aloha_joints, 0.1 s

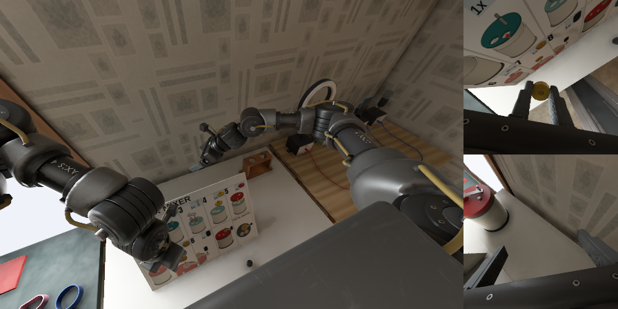R joints 74 38 -89 103 -36 -17 -93, 599 -89 223, 42 59 -69, 81 -58 0, 110. L joints 97 0 -114 140 -68 -13 -2, 285 82 196, 0 -1 -100, -75 -66 1, 25. Torso joints 827. Base. Camera 123 -32 742, 62 -27 -74, -41 -91 0
[1.701, -0.006, -1.981, 2.447, -1.190, -0.227, -0.043, 0.23, 1.295, 0.658, -1.548, 1.800, -0.637, -0.295, -1.630, 1.00, 0.827, 0.000, 0.000, 0.000]

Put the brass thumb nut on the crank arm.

[1.821, 0.120, -1.909, 2.468, -1.174, -0.082, -0.050, 0.00, 1.295, 0.657, -1.548, 1.801, -0.637, -0.296, -1.630, 1.00, 0.827, 0.000, 0.000, 0.000]
